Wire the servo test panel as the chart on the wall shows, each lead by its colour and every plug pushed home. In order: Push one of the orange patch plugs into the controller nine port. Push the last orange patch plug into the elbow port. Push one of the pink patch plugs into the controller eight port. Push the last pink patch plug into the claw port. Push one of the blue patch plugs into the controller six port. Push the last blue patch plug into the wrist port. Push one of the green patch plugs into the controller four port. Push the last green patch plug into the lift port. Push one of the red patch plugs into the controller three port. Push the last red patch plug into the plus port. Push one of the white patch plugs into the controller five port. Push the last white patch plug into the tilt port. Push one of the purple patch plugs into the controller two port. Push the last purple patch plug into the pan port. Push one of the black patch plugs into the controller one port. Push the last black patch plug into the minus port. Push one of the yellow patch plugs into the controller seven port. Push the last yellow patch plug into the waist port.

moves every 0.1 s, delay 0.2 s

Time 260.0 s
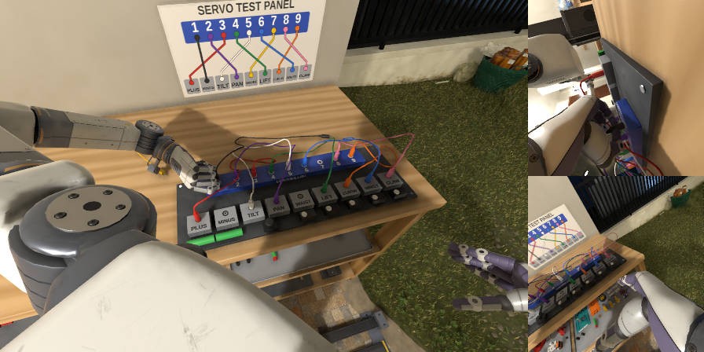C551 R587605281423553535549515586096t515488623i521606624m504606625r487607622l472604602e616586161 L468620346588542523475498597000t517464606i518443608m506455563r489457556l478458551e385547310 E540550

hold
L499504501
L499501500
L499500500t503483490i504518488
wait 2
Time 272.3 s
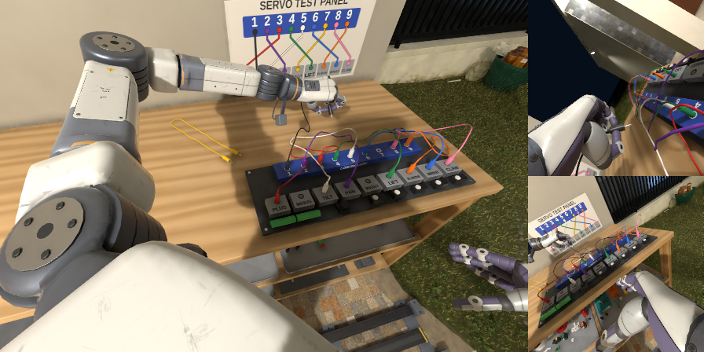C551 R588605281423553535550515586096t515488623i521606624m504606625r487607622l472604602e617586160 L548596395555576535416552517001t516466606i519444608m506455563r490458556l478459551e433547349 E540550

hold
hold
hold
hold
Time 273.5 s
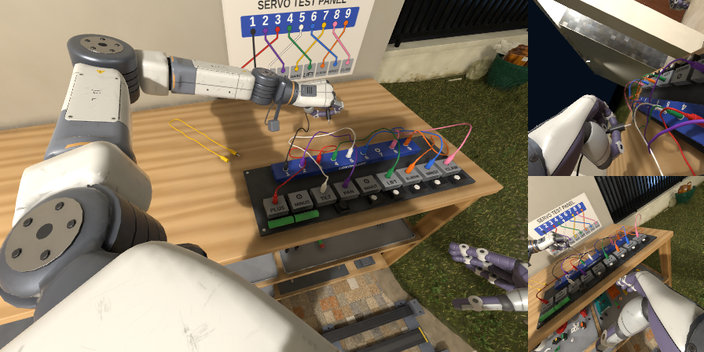C551 R587605281423553535549515586096t515488623i521606624m504606625r487607622l472604602e616585160 L544596384558572537419548534001t516466606i519444608m506455563r490458556l478459551e425547346 E540550

L475500440519521502500t500492496i502509495
L474501439520522502500t501491495i502510494
L474503438520522502500t501489494i501511493
L475511442519522502500t502488494i501512493
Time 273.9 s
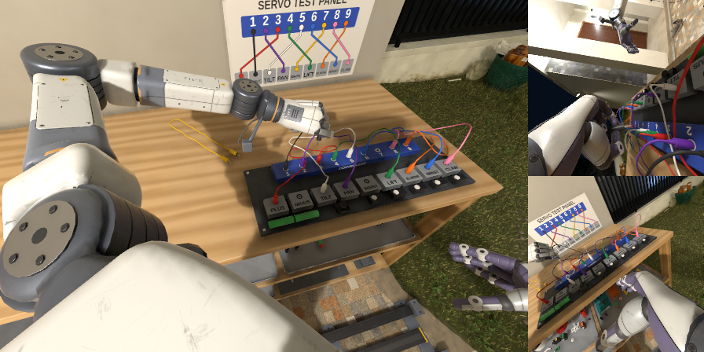C551 R587605281423553535549515586096t515488623i521606624m504606625r487607622l472604602e616585160 L533595355569561538436528572001t516466606i521444608m506455563r490458556l478459551e411548338 E540550

L479521450518521502500t502487493i499512493
L485533465514516501500t503487493
L492538481509511501500i503514492
L497534492t503489494i503512493
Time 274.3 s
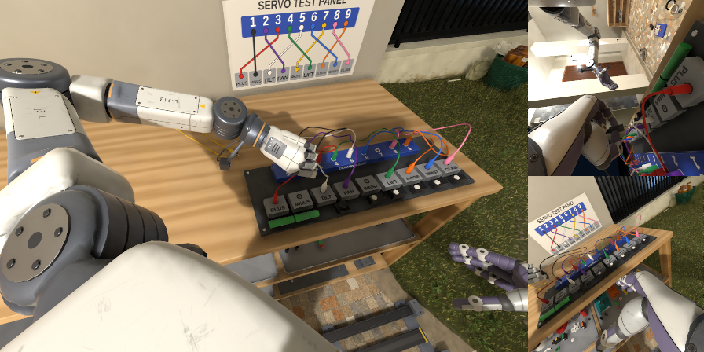C551 R587605281423553535549515586096t515488623i521606624m504606625r487607622l472604602e616586160 L526603338577555533455509589001t515465606i519444608m506455563r490458556l478459551e404551333 E540550

L499526498501502501500t502490495i502511494r499499500l500499500
L499516500t502494497i502507496m500499499
L500508500t503493497i501507497
L500503500
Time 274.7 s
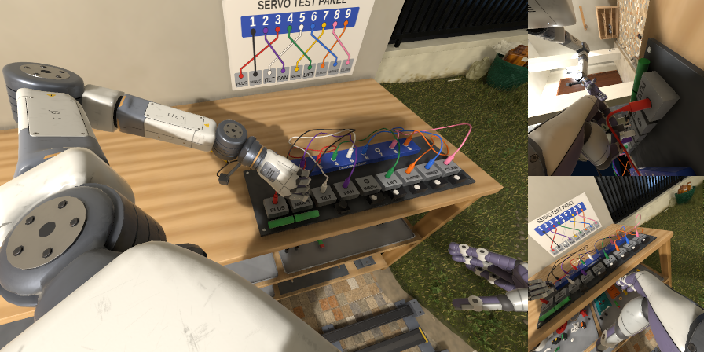C551 R587605281423553535549515586096t515488623i521606624m504606625r487607622l472604602e616585160 L525614335578554531460505591001t515466606i519444608m506455563r490457556l478458551e406553335 E540550

hold
hold
hold
L503503499
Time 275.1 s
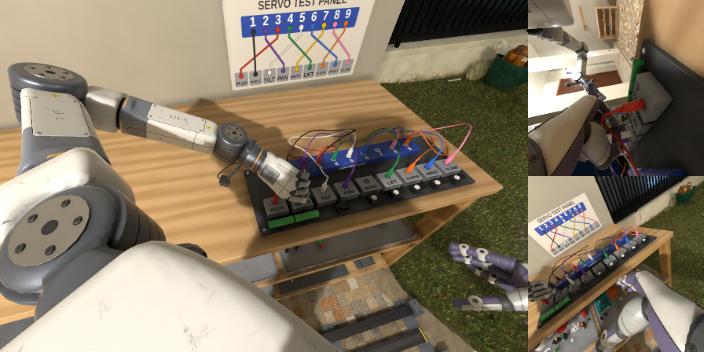C551 R587605281423553535549515586096t515488623i521606624m504606625r487607622l472604602e616586160 L525615335578555531459505591002t516466607i518444609m506454562r489457556l478458551e406554335 E540550

L505505498
L505504498
L503502499
hold
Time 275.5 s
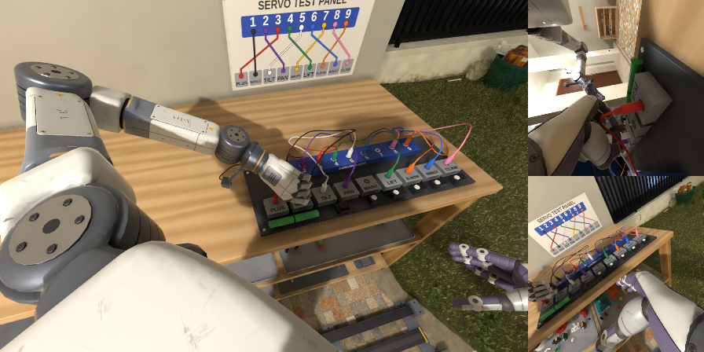C551 R587605281423553535549515586096t515488623i521606624m504606625r487607622l472604602e616586160 L527616335578555531459505591002t516466606i518444609m506454562r489457556l478458551e408554336 E540550

hold
hold
L500498500501500499500
L499496501
L499499501
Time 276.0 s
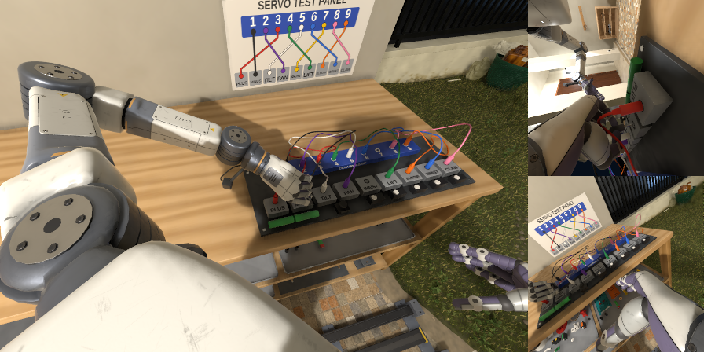C551 R587605281423553535549515586096t515488623i521606624m504606625r487607622l472604602e616586160 L527616335578554532459505591002t516466606i518444609m506454562r489457556l478458551e408554336 E540550

L499503500
L500505500
L499504500
L498503500
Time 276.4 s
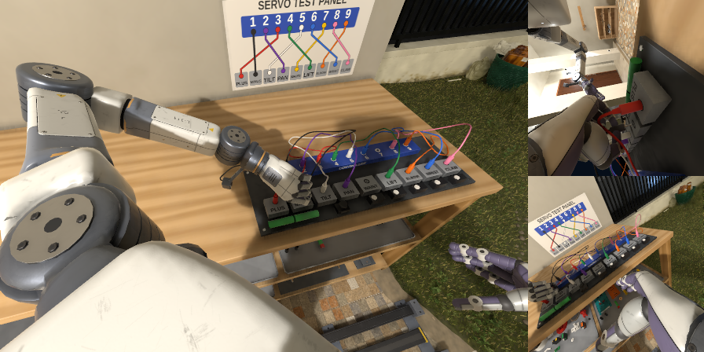C551 R587605281423553535549515586096t515488623i521606624m504606625r487607622l472604602e616586160 L527617335578554532460505591002t516466606i518444609m506454562r489457556l478458551e408554336 E540550

L497502499
L497502499t502492496i502508495m500500501
Lt502490496i502510495
L498502500t502489495i502511494
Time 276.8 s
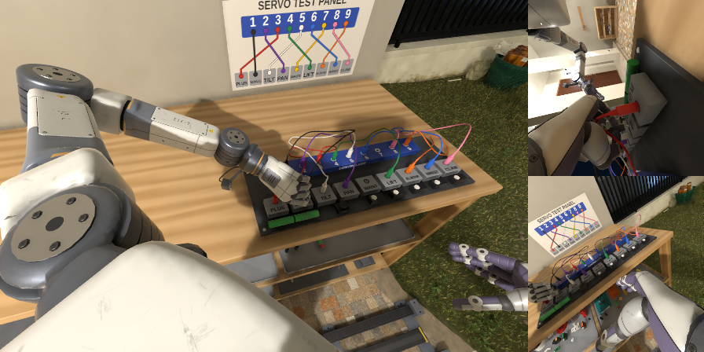C551 R587605281423553535549515586096t515488623i521606624m504606625r487607622l472604602e616586160 L526617335578554532460505591002t516466606i518444609m506454562r489457556l478458551e407555336 E540550

Lt503488494i502512493
L499502500t503486493i503513492
Lt503485492i503515491
hold
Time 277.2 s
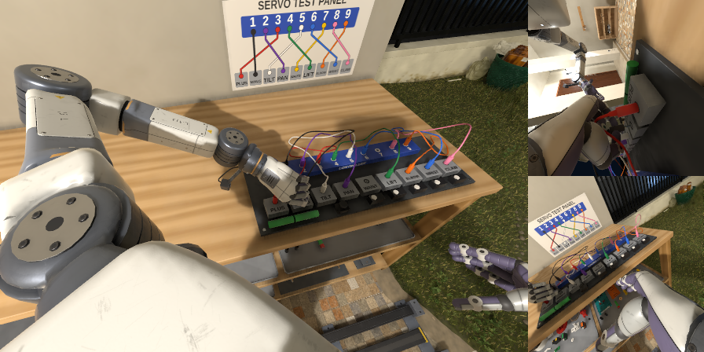C551 R587605281423553535549515586096t515488623i521606624m504606625r487607622l472604602e616586160 L526617335578554532460505591001t516465606i519444609m506454563r489457556l478458551e407555336 E540550

hold
L499499500
L499497500
L498496500t503487493i502513492
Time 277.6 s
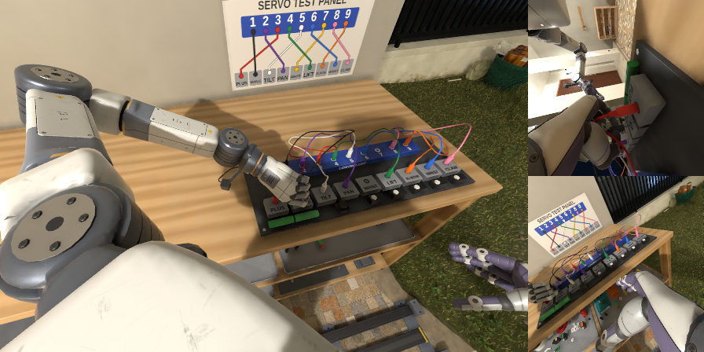C551 R587605281423553535549515586096t515488623i521606624m504606625r487607622l472604602e616586160 L525617335578554532460505591001t516466606i519444609m506454563r489457556l478458551e407555336 E540550

L498496499t502491496i501509495m500500499
Lt502493497i501508496
hold
hold
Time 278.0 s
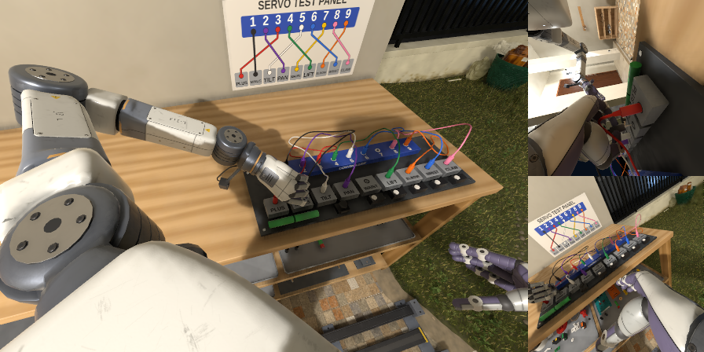C551 R587605281423553535549515586096t515488623i521606624m504606625r487607622l472604602e616586160 L525616334578554532460505591002t516466607i519444609m506454562r489457556l478458551e406554335 E540550

hold
hold
L501500501
L503501502499500501500
L502503502
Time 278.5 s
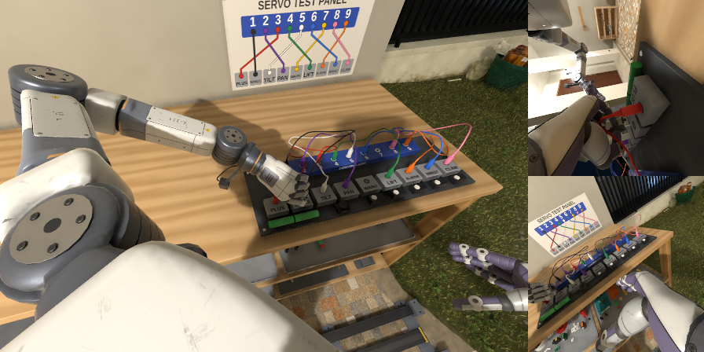C551 R587605281423553535549515586096t515488623i521606624m504606625r487607622l472604602e616585160 L525616335578554532460505591002t517466607i519444609m506454562r489457556l478458551e406554335 E540550

L501505501
L499505500
L499504500
L498503500
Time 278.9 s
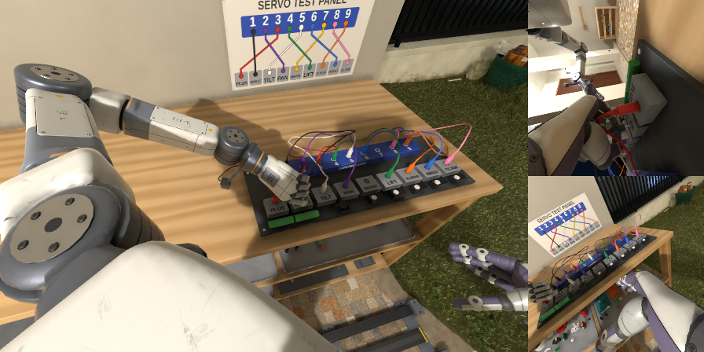C551 R587605281423553535549515586096t515488623i521606624m504606625r487607622l472604602e616585160 L526618335578555531460505591002t517466607i519444609m506454562r489457556l478458551e407554336 E540550

L498502499
L497502499t502491496i501509495m500500501
Lt502489495i501510494
L498502500t502488494i502512493
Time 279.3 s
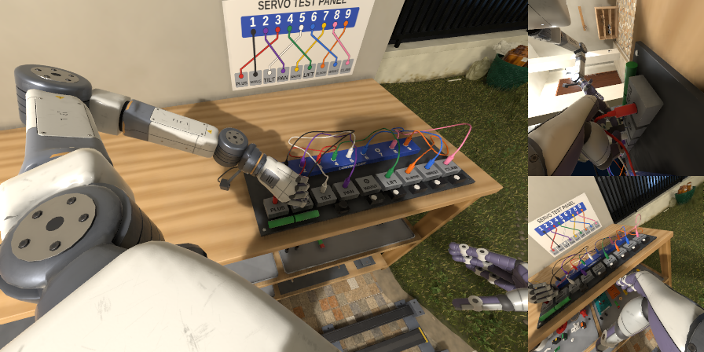C551 R587605281423553535549515586096t515488623i521606624m504606625r487607622l472604602e616586160 L525618335578555531459505591002t516466607i519444609m506454562r489457556l478458551e407555335 E540550

Lt503486493i503513492
Lt503485492i503514491
hold
Lt504482490i504517489
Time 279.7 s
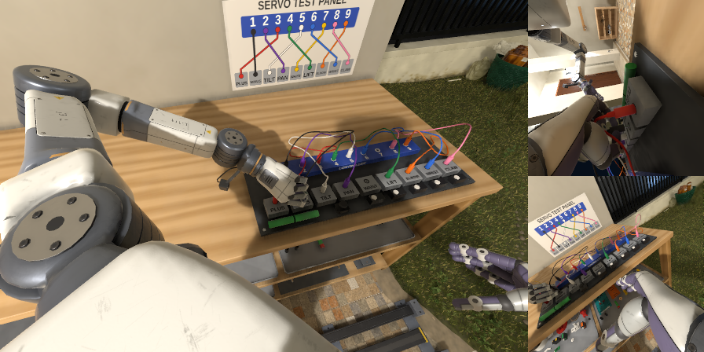C551 R587605281423553535549515586096t515488623i521606624m504606625r487607622l472604602e616586160 L525618335578555531460505591002t516466607i519444609m506454563r489457556l478458551e407555335 E540550

L499504501t504481489i504518488
L499506502i504518487
L499507502t504481488
L499506502i504519487
L498508502
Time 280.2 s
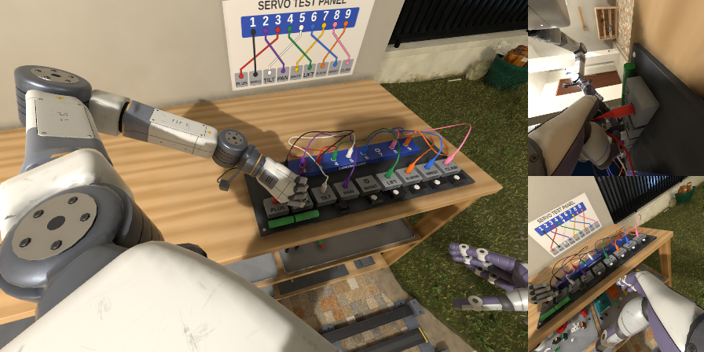C551 R587605281423553535549515586096t515488623i521606624m504606625r487607622l472604602e616586160 L525619335578554531460505591001t516465606i518444609m506454563r489457556l478458551e407555336 E540550

L498509502
L498509502
L499510502
hold
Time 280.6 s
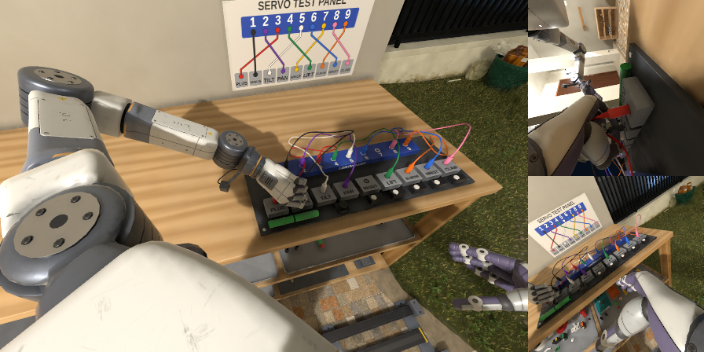C551 R587605281423553535549515586096t515488623i521606624m504606625r487607622l472604602e616586161 L524621336578554531460505591001t515465606i519444609m506454563r489457556l478458551e407556336 E540550

hold
L499507502
hold
L499504501
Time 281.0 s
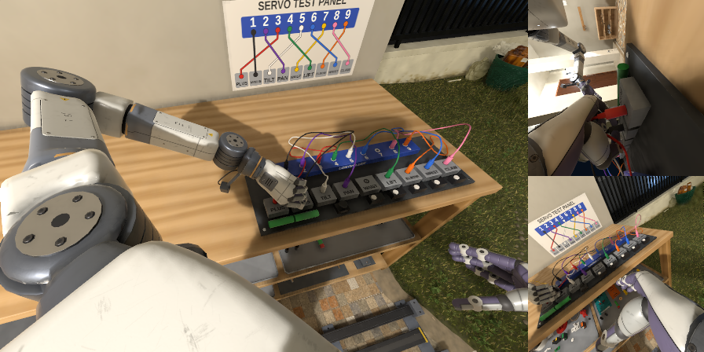C551 R587605281423553535549515586096t515488623i521606624m504606625r487607622l472604602e616586161 L525621336578554531460505591001t515465606i518444609m506454563r489457556l478458551e408556336 E540550

L499501500
hold
L499501500
hold
hold
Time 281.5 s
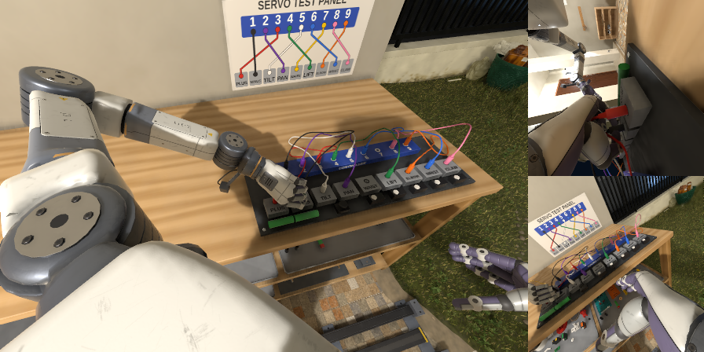C551 R587605281423553535549515586096t515488623i521606624m504606625r487607622l472604602e616586160 L524621335578555531460505591001t516465606i519444609m506454563r489457556l478458551e407556336 E540550

Lt504483490i504517488m500501501l501501501
Lt503491495i502507493m500501504r500500503l500500502
Lt502502499i500496498m500502509r501504506l501503505
Lt501506501i499492499m500501509r501503509l501502504
Lt501507502i498491500m500500507l501502506
Lt501506501i499494500
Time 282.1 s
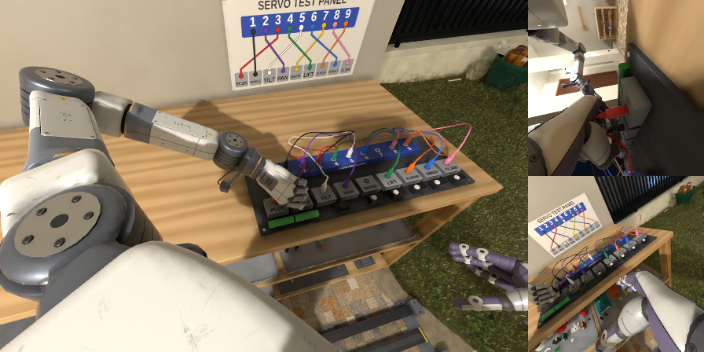C551 R587605281423553535549515586096t515488623i521606624m504606625r487607622l472604602e616585160 L524621335578555531459505591004t517467606i519440607m506457571r490460562l478460555e407556336 E540550

Lt501504500i500498500l500501502
Li500501500l500500501
L498499499
L494496498
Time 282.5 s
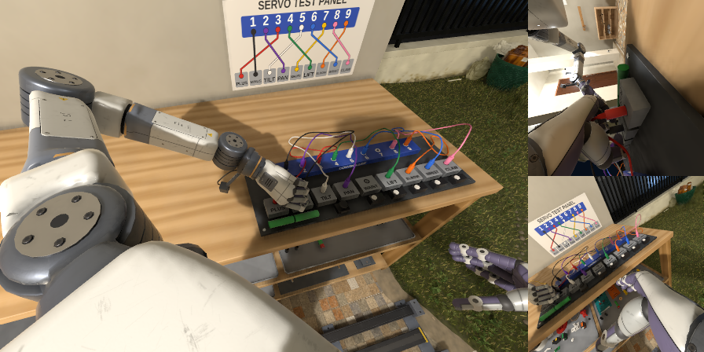C551 R587605281423553535549515586096t515488623i521606624m504606625r487607622l472604602e616585160 L524621335578555531459505591013t518473607i518434607m506456574r490460566l479461559e407556336 E540550

L493490497t500499500
L495481499500499500500t500498499
L498472500496495500500
L498466501490489501500t500498500
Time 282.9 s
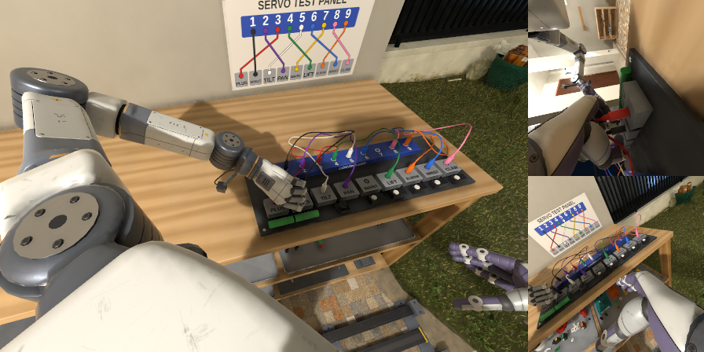C551 R587605281423553535549515586096t515488623i521606624m504606625r487607622l472604602e616585160 L522618334578555532459505591013t518473607i518435608m507456574r490460566l479461559e404555333 E540550

L493462503486483502500
L485460507483479503500
L474465512482478502500
L465477517481478502500
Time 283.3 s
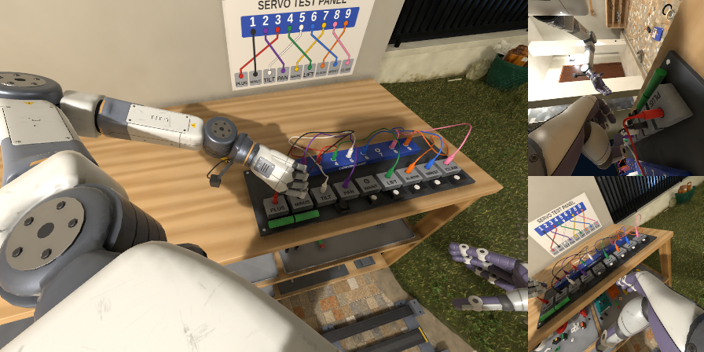C551 R587605281423553535549515586096t515488623i521606624m504606625r487607622l472604602e616585160 L520604335570561537443517581011t518471607i518435608m507456574r490460566l479461559e395555324 E540550

L459488519481478503500
L457495520481478503500
L457499520482478503500e479504458
L456500521482477503500
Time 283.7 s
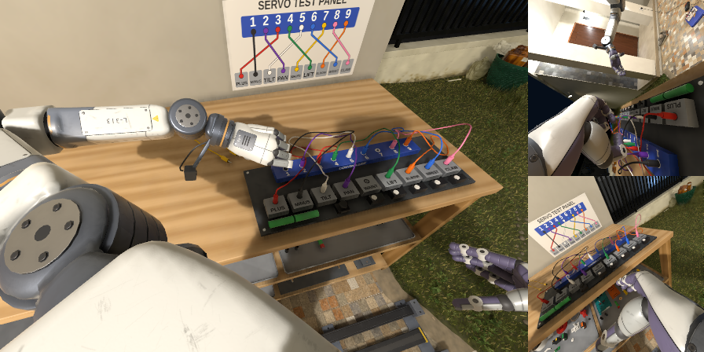C551 R587605281423553535549515586096t515488623i521606624m504606625r487607622l472604602e616585160 L504596342556573539421533552010t518471607i518435608m507456574r490460566l479461559e383558305 E540550

L455500522482477503500
L456501521482478503500
L456501521482478503500e492490474
L456500521482478503500e494490478
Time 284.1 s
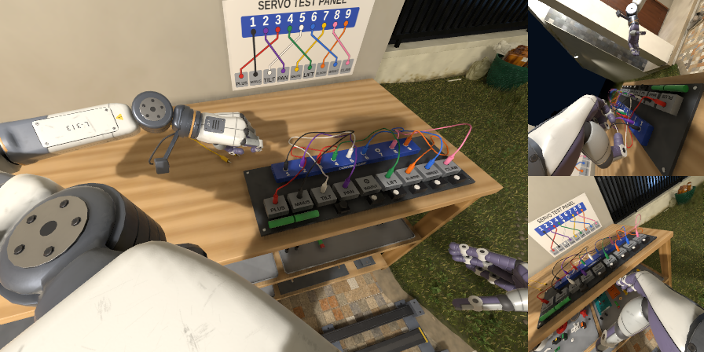C551 R587605281423553535549515586096t515488623i521606624m504606625r487607622l472604602e616585160 L484596350541585533409539514010t518471607i518435608m507456574r490460566l479461559e378556290 E540550

Re500500500 L455500521482478503500e496487482
L456500520482478503500e498483487
L456500520482478503500e498482489
L456500521482478503500e499481493
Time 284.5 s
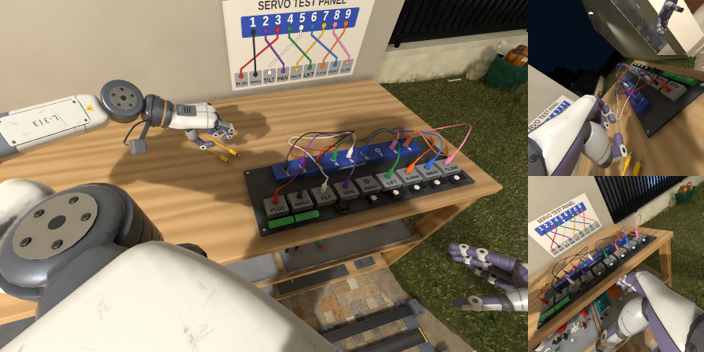C551 R587605281423553535549515586096t515488623i521606624m504606625r487607622l472604602e616586160 L465597358529593521410534474010t518471607i518435608m507456574r490460566l479461559e376551282 E540550

L455501521482478503500e501481498
L455501521482478503500e502482502
L457503520483479503500e503483505
L460506518484480503500e504484509
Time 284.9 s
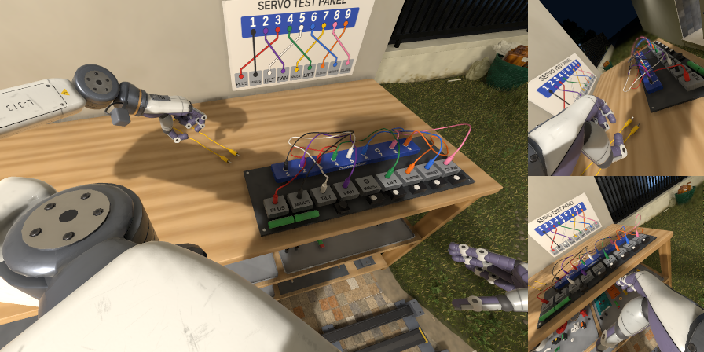C551 R587605281423553535549515586096t515488623i521606624m504606625r487607622l472604602e616586160 L443597367522598501425517436010t518471607i518435608m507456574r490460566l479461559e376544281 E540550

L468510515487483503500e503489508
L480514509492489502500
L490513504496495501500
L497507501
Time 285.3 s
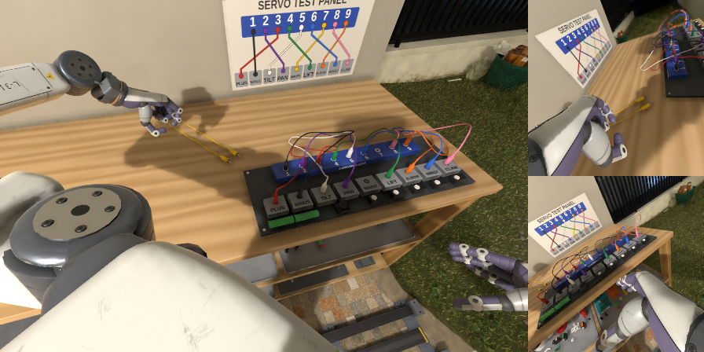C551 R587605281423553535549515586096t515488623i521606624m504606625r487607622l472604602e616586160 L430600372521597488442502419010t518471607i518435608m507456574r490460566l479461559e377539284 E540550

hold
hold
L500500500
B504497500
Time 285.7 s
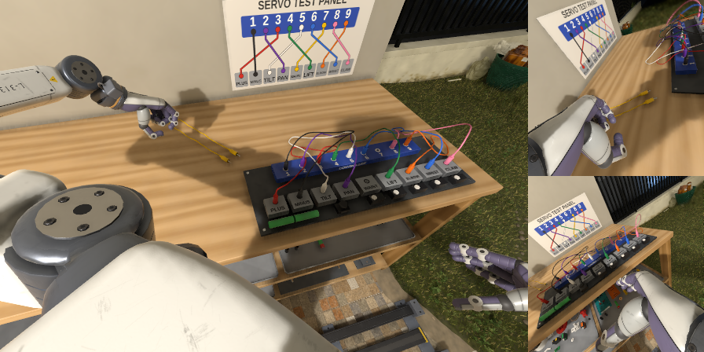C551 R587605281423553535549515586096t515488623i521606624m504606625r487607622l472604602e616586160 L429602372521597486444500417010t518471607i518435608m507456574r490460566l479461559e377539285 E540550

B514490500
B527481500
B537474500
B540472500
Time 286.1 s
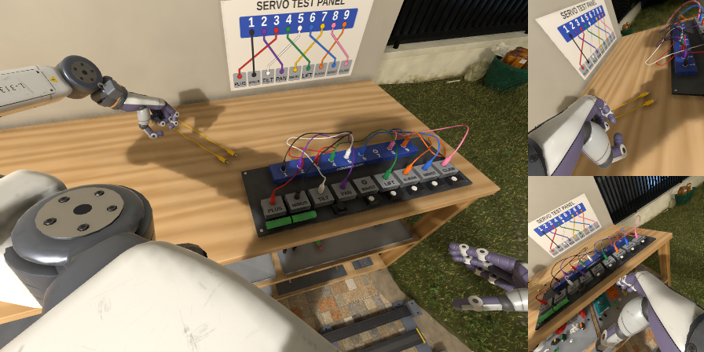C551 R588605281423553535550515586096t515488623i521606624m504606625r487607622l472604602e615586160 L429603372521597486444501417010t518471607i518435608m507456574r490460566l479461559e376539284 E540550

B536475500
B525482500
B511492500
hold
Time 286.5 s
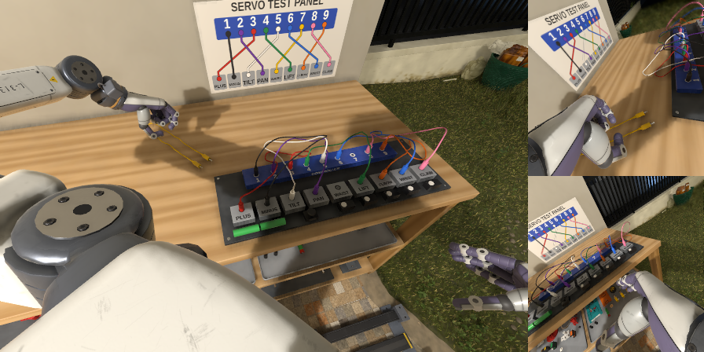C551 R587606281423553535549515586096t515488623i521606624m504606625r487607622l472604602e615585160 L428602372520597486444500417010t518471607i518435608m507456574r490460566l479461559e376539284 E540550

hold
hold
hold
hold
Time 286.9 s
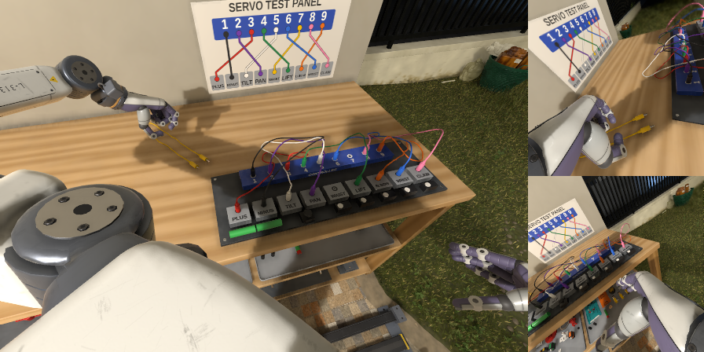C551 R588605281423553535549515586096t515488623i521606624m504606625r487607622l472604602e617586160 L429603372521597486443500417010t518471607i518435608m507456574r490460566l479461559e378539285 E540550

hold
hold
L509504495498501498500
L520509490496503496500
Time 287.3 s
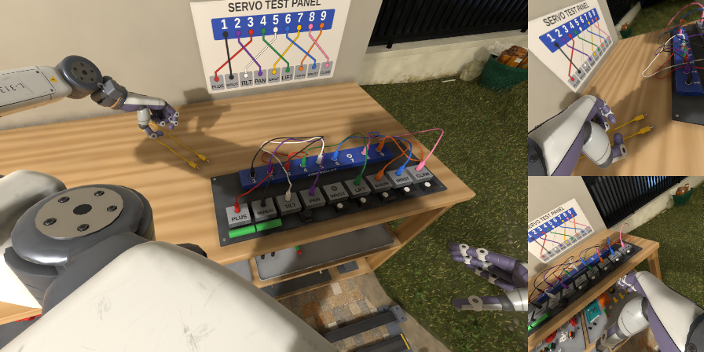C551 R587605281423553535549515586096t515488623i521606624m504606625r487607622l472604602e616586160 L429603372521597486444500417010t518471607i518435608m507456574r490460566l479461559e378539285 E540550

L528520491495504494500
L529531496494505492500
L526540504493505491500e506523530
L521544510493505491500
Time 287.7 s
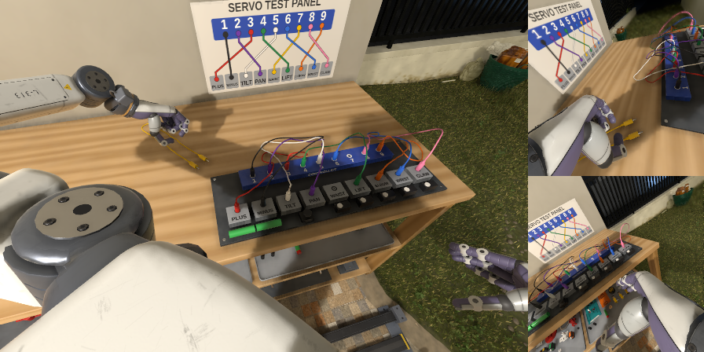C551 R587605281423553535549515586096t515488623i521606624m504606625r487607622l472604602e616586160 L441612369529593477438500421010t518471607i518435608m507456574r490460566l479461559e378542290 E540550

L516541512495504493500
L511534512497502496500
L509523511
L510516512
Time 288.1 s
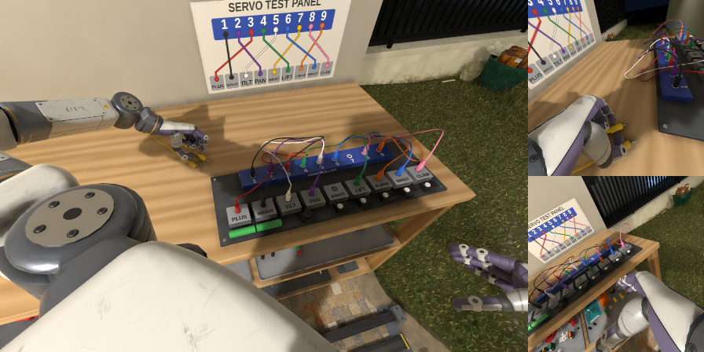C551 R587605281423553535549515586096t515488623i521606624m504606625r487607622l472604602e616586160 L447627373536588469435500424010t518471607i518435608m507456574r490460566l479461559e382550304 E540550

L512510514
L513507515
L509507509t499500500
L503505503
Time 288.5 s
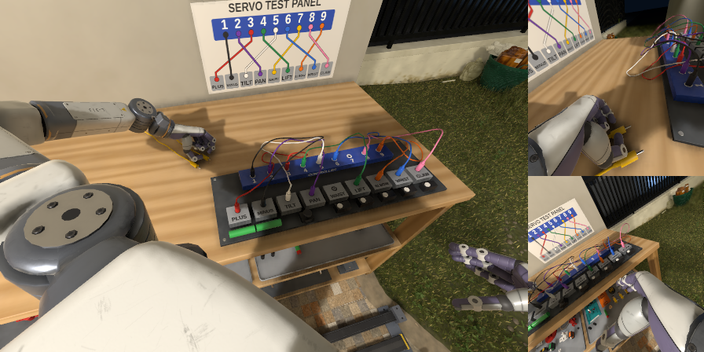C551 R587605281423553535549515586096t515488623i521606624m504606625r487607622l472604602e616586160 L451632379536588469435500424010t518471607i518435608m507456574r490460566l479461559e386552312 E540550

L498503498
L496504496
hold
Lt499502501
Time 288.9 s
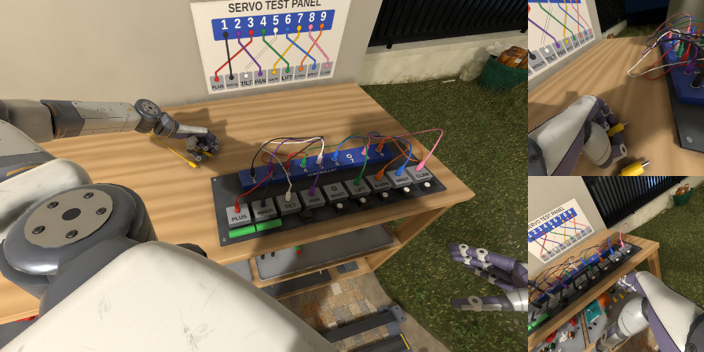C551 R587605281423553535549515586096t515488623i521606624m504606625r487607622l472604602e616586160 L452633380536588470435501424009t518470606i518435607m507456574r490460566l479461559e387552313 E540550

Li500500501
hold
hold
Lt498503501
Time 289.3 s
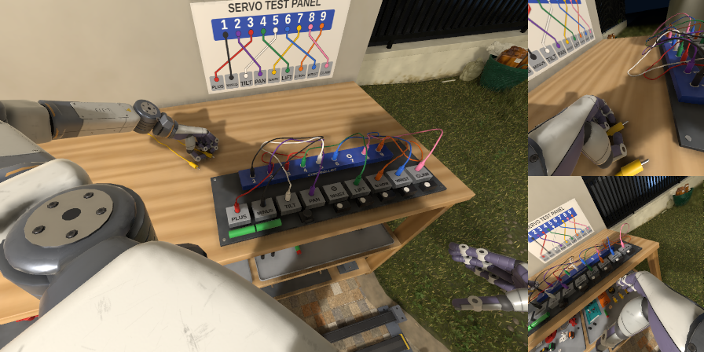C551 R587605281423553535549515586096t515488623i521606624m504606625r487607622l472604602e616586160 L452633380536588470435501424009t518470606i518435607m507456574r490460566l479461559e387552313 E540550

hold
L498501498499497500500
L497499499499493500500t498503502i499501501
L497498501500490500500
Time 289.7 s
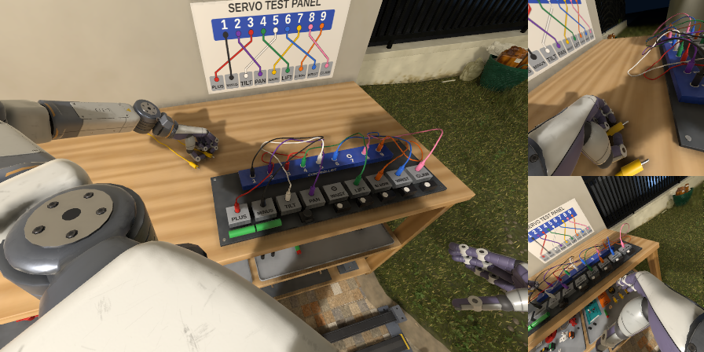C551 R587605281423553535549515586096t515488623i521606624m504606625r487607622l472604602e616586160 L451633379537588470436501423011t517471606i518435608m506456574r490460566l479461559e386552312 E540550

L498499502500490500500e495499492
L499502501500493500500i500500499
L500505500t501499499
L500505500
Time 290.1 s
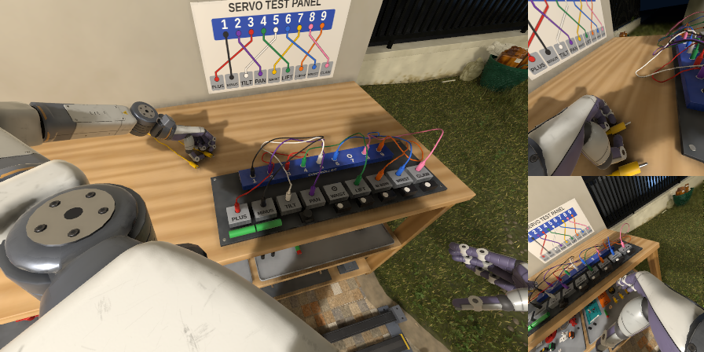C551 R587605281423553535549515586096t515488623i521606624m504606625r487607622l472604602e616586160 L451632380540588475446500416012t516473607i517435608m507456574r490460566l479461559e385551309 E540550

Lt501498500
L501504500
hold
Lt499497501i500503501
Lt499495501i500504501
hold
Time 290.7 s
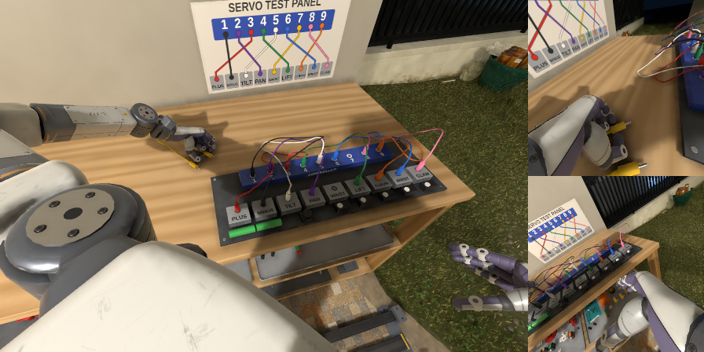C551 R587605281423553535549515586096t515488623i521606624m504606625r487607622l472604602e616586160 L451633380540588475447500415011t518471606i518436607m507456574r490460566l479461559e385551310 E540550

Li500505500
Li501505500
Lt499498500i501505500
Lt499501500i500501500
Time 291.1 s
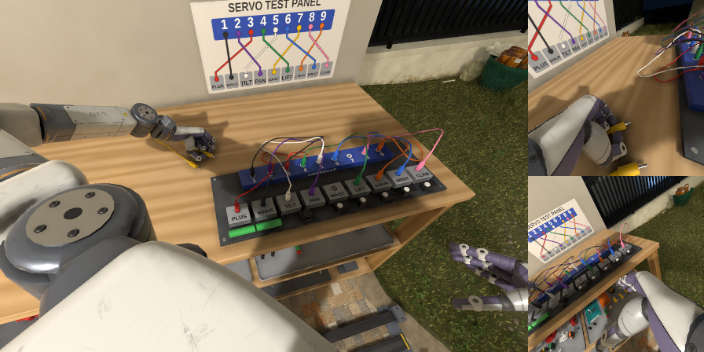C551 R587605281423553535549515586096t515488623i521606624m504606625r487607622l472604602e616586160 L451632380540588475447501415004t518467606i518441608m507456574r490460566l479461559e385551310 E540550

Lt500495497i501505497m500500498r500500498l500500499
Lt500490495i501509495m500500497r500500497l501500497
Lt501487494i502511494m500500497
Lm500500497r500500497l501499497
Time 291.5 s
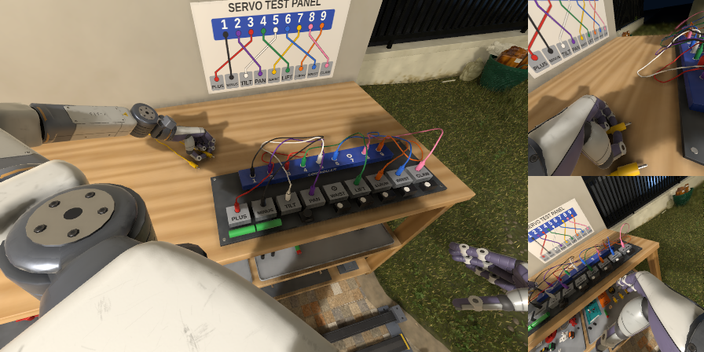C551 R587605281423553535549515586096t515488623i521606624m504606625r487607622l472604602e616586160 L451633380540588475447500415001t519466605i519443606m507456572r490460564l479461558e385551310 E540550

L499499500t500487494i502512494m500500497r500500497l501500498
L499495500m500500497l500500498
L500487500501501500500t501489495i501512494m500500497r500500497l500500498
L500481499503503500500t502492496i497508496m500500497l500500498
